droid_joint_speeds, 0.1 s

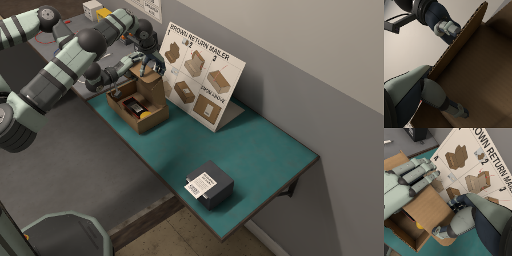R joints 115 -6 44 50 57 -38 -27, 601 -50 1064, -41 0 -91, 91 0 -41, 54, tips 13 6 105, 18 72 105, 3 73 105, -11 73 103. L joints 98 2 47 93 59 87 12, 621 40 1032, 83 1 -56, -56 0 -83, 81, tips 12 10 103, 18 -89 104, 3 -90 105, -11 -90 102. Torso joints 814. Base. Camera 20 -966 1868, 46 53 -72, 76 -65 1

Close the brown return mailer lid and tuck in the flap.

[0.00, 0.05, 0.05, 0.10, 0.00, 0.08, 0.03, 0.33, 0.000, 0.000, 0.000, 0.000, 0.000, 0.000, 0.000, 0.000, 0.000, 0.000, 0.000, 0.000, 0.02, -0.01, -0.01, -0.01, -0.01, -0.03, 0.00, 0.00, 0.000, 0.000, 0.000, 0.000, 0.000, 0.000, 0.000, 0.000, 0.000, 0.000, 0.000, 0.000, 0.000, 0.000, 0.000, 0.00]
